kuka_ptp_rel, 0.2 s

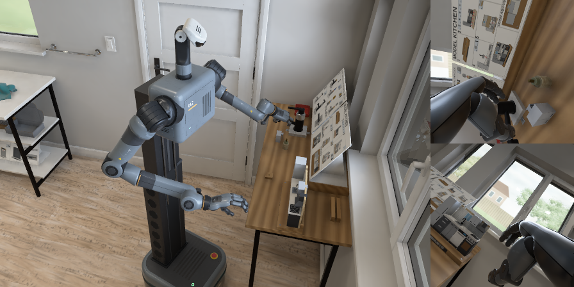R joints -35 26 -30 114 -12 12 16, 398 -109 1034, 61 36 -71, 61 36 71, 63, tips 17 7 124, 27 86 125, 6 86 125, -16 86 121. L joints -41 40 10 98 -13 -36 31, 266 673 997, -18 59 -79, -95 -31 -1, 59, tips 16 -9 124, 27 -85 125, 6 -85 124, -13 -40 67. Torso joints 904. Base. Camera 885 -1121 2240, -41 68 -61, 85 53 2

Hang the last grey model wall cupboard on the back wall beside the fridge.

R: GRIP(63.0)
L: PTP_REL {A1 2.56, A2 -2.20, A3 -0.09, A4 -6.22, A5 -3.28, A6 4.74, A7 0.51}
L: GRIP(58.6)
